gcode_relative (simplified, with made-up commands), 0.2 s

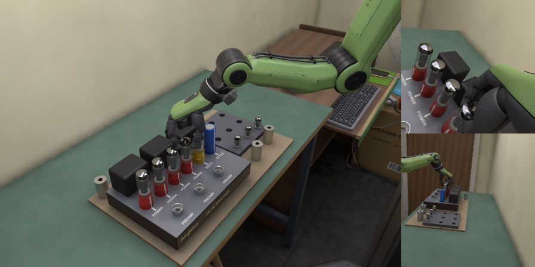R 534 -222 151, 4 8 -100, 95 -32 1, 21, tips 14 29 124, 24 65 125, 7 65 125, -10 43 56. Base. Camera 635 435 653, -17 -80 -58, -98 22 -1

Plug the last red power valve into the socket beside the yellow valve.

G91 G1 X-0.3 Y-0.5 Z-0.2 A0.0 B0.0 C0.0 S7.7
M100 (thumb) -3.8 -27.1 9.1
M100 (index) 2.0 13.2 4.1
M100 (middle) 1.0 14.2 5.3
